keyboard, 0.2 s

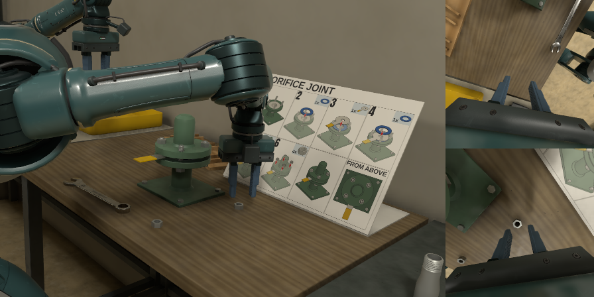R 72 369 958, 1 100 -1, 97 -1 22, 34. L -309 190 1204, 0 100 0, -61 0 -79, 40. Base. Camera 412, 2 28 96, 100 -8 0

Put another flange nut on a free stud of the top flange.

R> a2 f9 e2
